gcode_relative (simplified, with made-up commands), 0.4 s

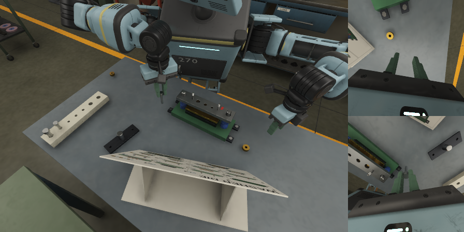R 418 -102 196, 0 -1 -100, 58 -81 1, 14. L 446 319 131, 0 0 -100, -67 74 0, 37. Base. Camera 855 52 650, -59 -15 -79, -22 98 -2

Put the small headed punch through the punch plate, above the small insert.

T1 G91 G1 X-21.4 Y91.1 Z8.7 A0.0 B-0.2 C1.7 S0.0
